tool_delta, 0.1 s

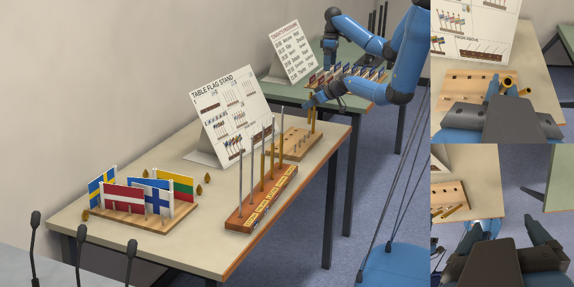R 507 832 2764, 0 100 0, 39 0 92, 94. L 378 936 2521, -63 62 48, 60 0 80, 17. Base. Camera 1865, 0 40 92, 100 1 0

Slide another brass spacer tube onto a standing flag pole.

R500500500 L521468483504500497483 B500500500
